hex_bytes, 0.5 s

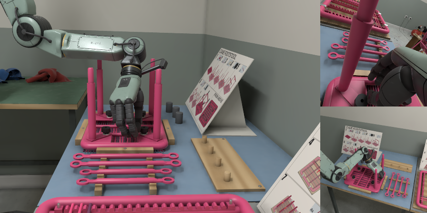R -63 315 883, 20 98 -9, -38 0 -92, 22, tips 17 42 146, 30 82 150, 8 83 150, -13 48 79. Base. Camera 372, 1 27 96, 100 -3 0

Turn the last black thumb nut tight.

923768840800800800A7282479B8198008008008008008008008008007FC800804
